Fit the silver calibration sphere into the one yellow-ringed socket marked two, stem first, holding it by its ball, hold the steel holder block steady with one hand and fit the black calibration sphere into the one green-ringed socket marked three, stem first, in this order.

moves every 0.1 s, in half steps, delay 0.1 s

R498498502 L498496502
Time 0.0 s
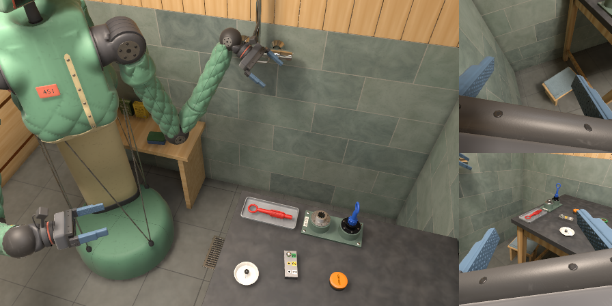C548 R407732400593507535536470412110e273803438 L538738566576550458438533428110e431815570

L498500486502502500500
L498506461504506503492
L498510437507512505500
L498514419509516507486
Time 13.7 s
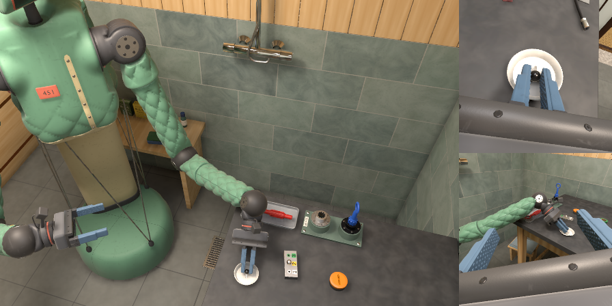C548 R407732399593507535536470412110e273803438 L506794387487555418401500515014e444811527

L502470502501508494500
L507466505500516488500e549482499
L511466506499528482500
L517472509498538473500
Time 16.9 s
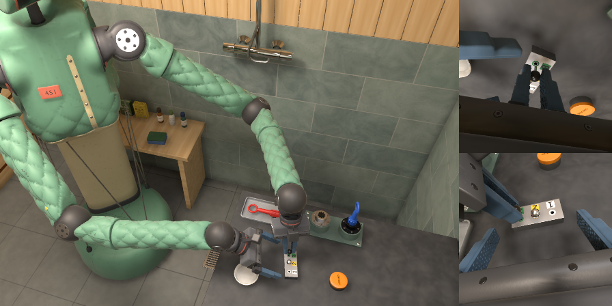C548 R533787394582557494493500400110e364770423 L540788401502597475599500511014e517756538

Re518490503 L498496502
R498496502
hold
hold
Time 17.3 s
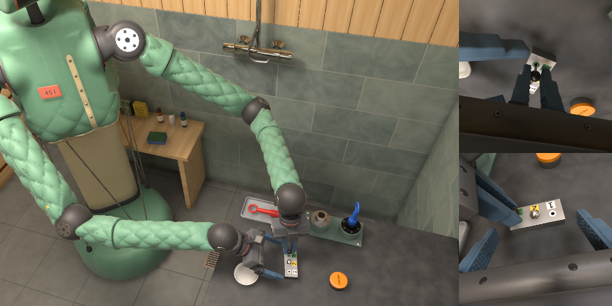C548 R533788394582557494493500400110e365770423 L540788401503597474599500511014e517756538

hold
R496492501
R496490501
R496492501
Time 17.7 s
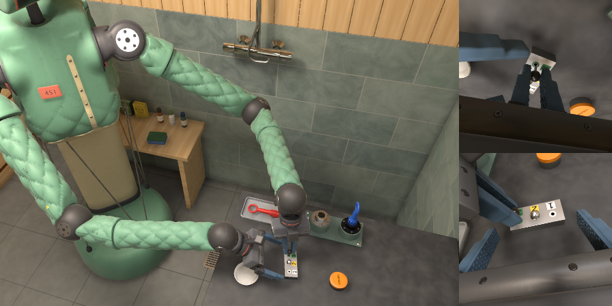C548 R533787394582557494493500400110e364770423 L540788401503597474599500511014e517756538

hold
hold
R502504502
R504510503500500500497
R508516501
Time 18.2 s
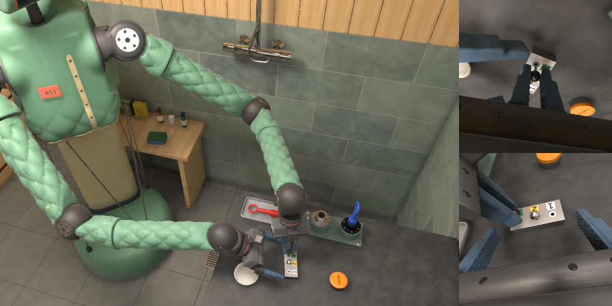C548 R534788394582557494493500400110e365770424 L540788401503597474599500511014e517756538

R508518501500500502494
R508518501e526482504
R506514501e521478497
R504512499e520480499
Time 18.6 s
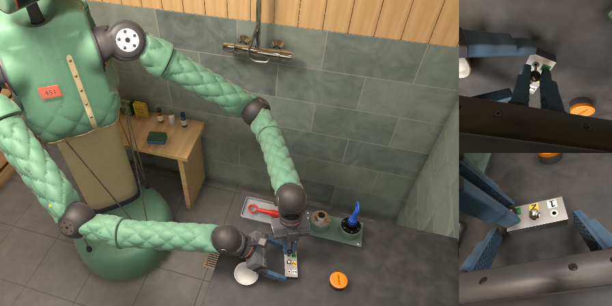C548 R536792394581558494493500400102e367769424 L540788401503597474599500511014e517756538

R504506501
R502502502
hold
hold
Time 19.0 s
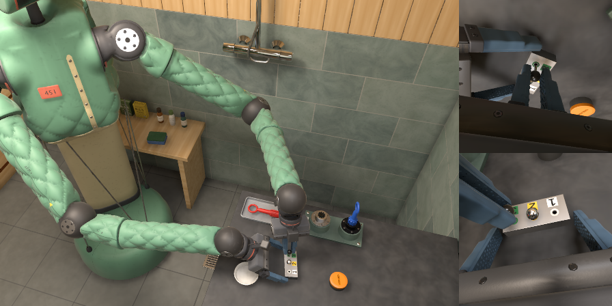C548 R537795394581558494493500400102e368767424 L540788401503597474599500511014e517756538

R498496502500500500460
R498496502500500500460
R498496502500500500460
R496494501500500498460
R496494501500500498490
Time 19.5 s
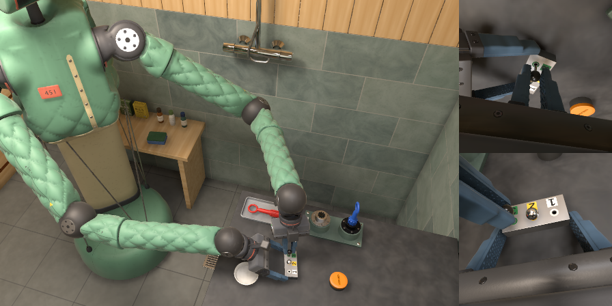C548 R537795394581558494493500400090e368767424 L540788401503597474599500511014e517756538

R496494501500500500490
R498494502500500500490
hold
hold
hold
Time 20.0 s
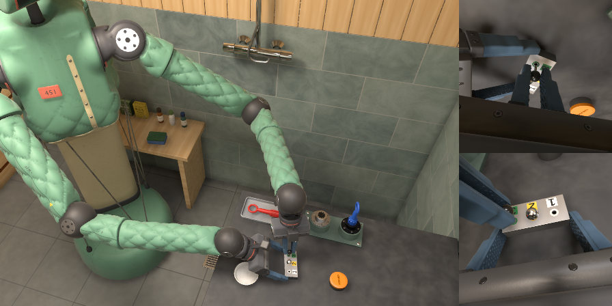C548 R537795394581558494493500400090e368767424 L540788401503597474599500511014e517756538

hold
L498496502
L497498504
L497502504
L498506502
L498506502
L498506502
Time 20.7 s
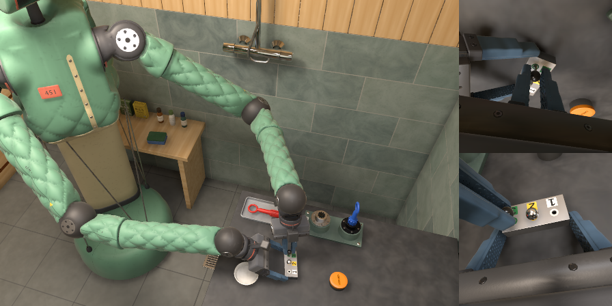C548 R537795394581558494493500400090e368767424 L540789401502597474599501511014e517757539

L498506502
L498506502
L498504502
hold
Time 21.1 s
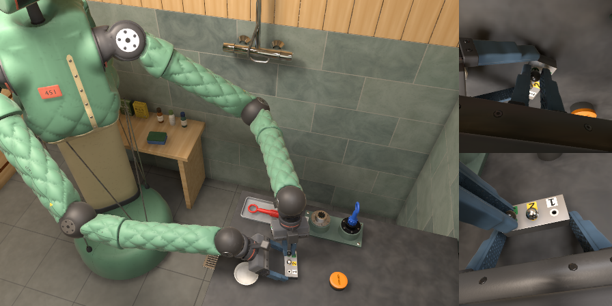C548 R537795394581558494493500400090e368767424 L540791401502597474599501511014e516757539

hold
hold
L498496502500500498510
L498496502500500498506
hold
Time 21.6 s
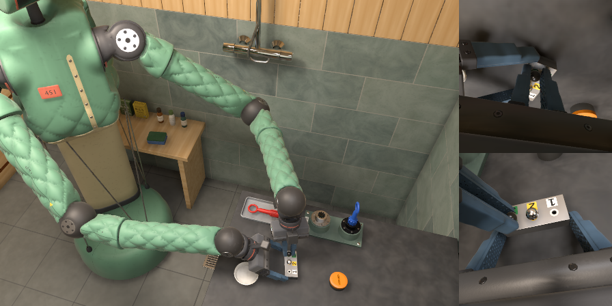C548 R537795394581558494493500400090e368767424 L540792401503597474599500511014e516757539

hold
R496494501500500500512
hold
hold
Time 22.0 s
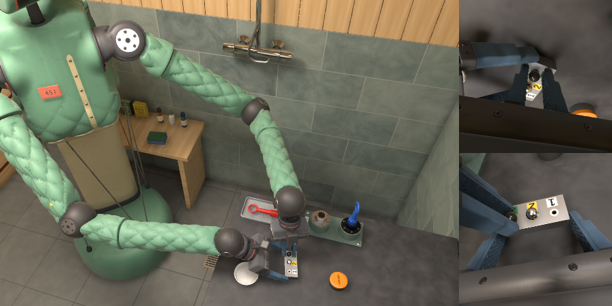C548 R537795394581558494493500400090e368767424 L540792402503597475599500511020e516757539

hold
R496494501 L498492502
R493484503 L498482502
R485470504 L497470504
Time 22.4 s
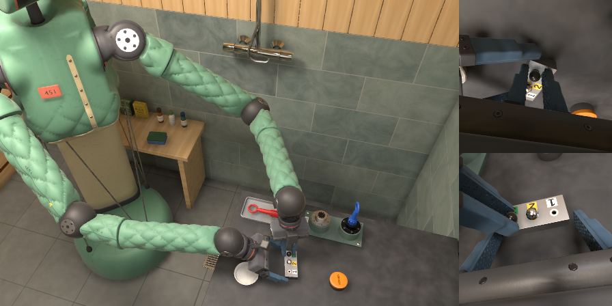C548 R537794394581558494493500400102e368767423 L540791402503597475599500511020e516757539

R473456502 L499458508
R457444502 L500442514
R443436501 L503426521
R433434500 L508420526
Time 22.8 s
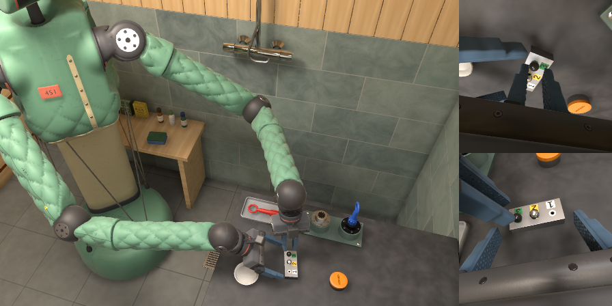C548 R532786394581558494493500400102e363769420 L540784403503597475599500511020e518755540

R429432499 L512424528
R433438500 L512432528
R447452500 L510442526
R465470501 L505460517
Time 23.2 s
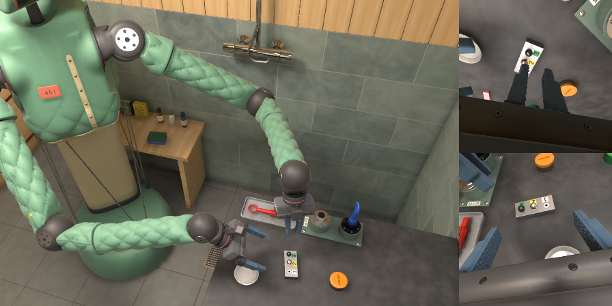C548 R516772394581558494493500400102e349771413 L543767409503597474599499512020e523747544

R484486502 L503480509
hold
hold
hold
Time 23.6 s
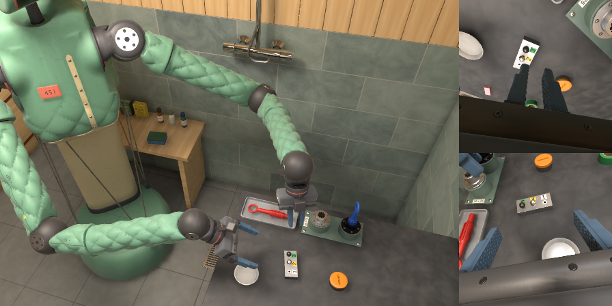C548 R514769394581558494493500400102e348771412 L544763411503597475599500511020e523746545

hold
hold
hold
hold
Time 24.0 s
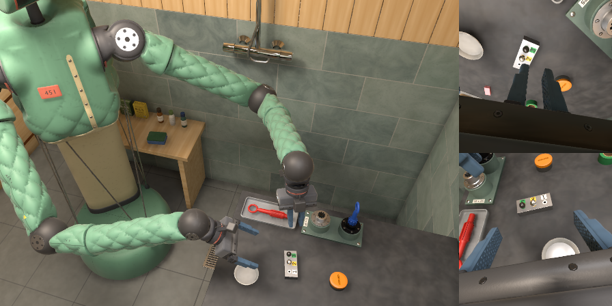C548 R514769394581558494493500400102e348771412 L544763411503597475599500511020e523746545

hold
hold
hold
hold
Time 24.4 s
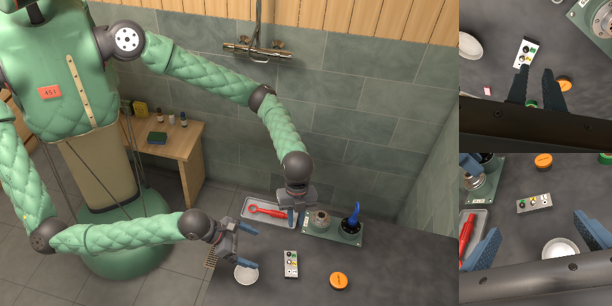C548 R514769394581558494493500400102e348771412 L544763411503597475599500511020e523746545

done
